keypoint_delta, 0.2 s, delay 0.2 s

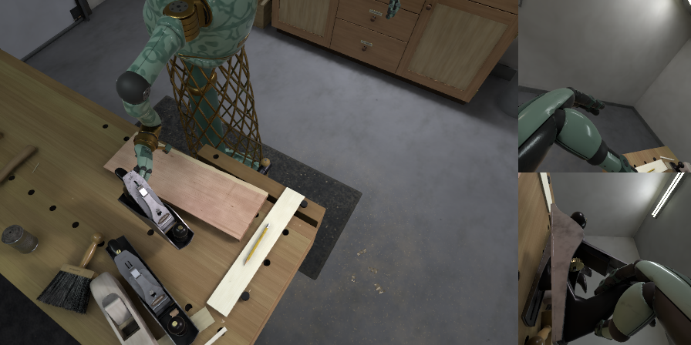R -341 803 465, -51 51 -70, 46 -53 -71, 31, tips -2 18 102, 20 55 104, 6 69 105. L 291 520 847, -62 27 -74, -78 -10 62, 81, tips 13 10 103, 18 -89 104, 3 -89 105. Camera 1807, 0 84 54, 100 0 0

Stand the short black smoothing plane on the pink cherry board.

R502495524516496486502509508t526538484i496484493m497487497 L500500501500500500500500500
